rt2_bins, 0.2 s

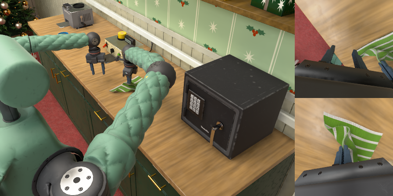R 852 383 74, 5 14 -99, 89 43 11, 3. L 775 570 97, -5 -12 -99, 61 -79 7, 55. Camera -107 -620 983, 60 53 -60, 66 -75 -1

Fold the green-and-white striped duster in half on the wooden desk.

0 123 121 136 128 126 135 250 128 125 127 128 128 128 129
